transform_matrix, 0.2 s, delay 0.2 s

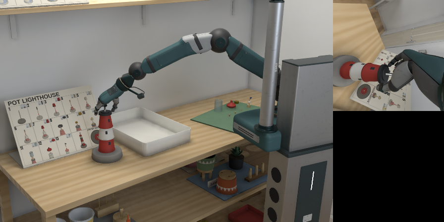R 406 674 219, 52 8 -85, -16 99 0, 44, tips 15 7 124, 15 87 125, 7 44 70. Base. Camera -1275 1140 833, 86 -39 -33, -41 -91 0
matrix: -0.837 -0.157 0.525 0.406 -0.134 0.988 0.082 0.674 -0.531 -0.002 -0.847 0.219; gripper: 0.044; thumb: 0.015 0.007 0.124; index: 0.015 0.087 0.125; middle: 0.007 0.044 0.070
base: 0.000 0.000 0.000

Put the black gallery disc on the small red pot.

matrix: -0.836 -0.162 0.524 0.404 -0.138 0.987 0.085 0.673 -0.531 -0.001 -0.847 0.222; index: 0.015 0.088 0.125; middle: 0.006 0.044 0.075
